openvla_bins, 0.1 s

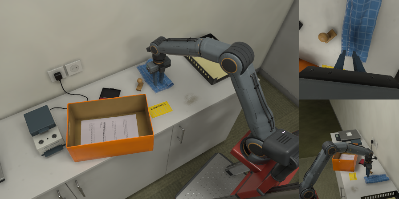R 49 -103 1488, 0 61 79, 87 -39 30, 28. Camera 1174, 1 -60 -80

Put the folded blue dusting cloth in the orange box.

128 130 134 128 128 128 56
